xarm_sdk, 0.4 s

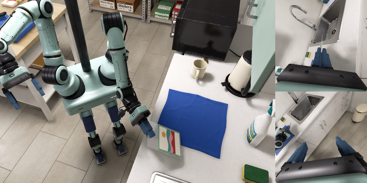R 213 -288 277, 71 18 -68, 7 -98 -19, 94. L 486 111 121, 95 10 -30, -24 -40 -89, 5. Camera 880 -133 971, -58 27 -77, 43 90 -1
right.set_servo_cartesian([212.6, -287.9, 277.1, -164.6, -45.2, -7.1])
right.set_gripper_position(850)
left.set_servo_cartesian([485.9, 110.8, 121.3, -108.8, -20.5, -76.9])
left.set_gripper_position(41)

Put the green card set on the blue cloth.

right.set_servo_cartesian([212.5, -287.9, 277.2, -164.5, -45.2, -7.1])
left.set_servo_cartesian([498.5, 181.9, 120.9, -107.7, -19.7, -57.9])
left.set_gripper_position(54)
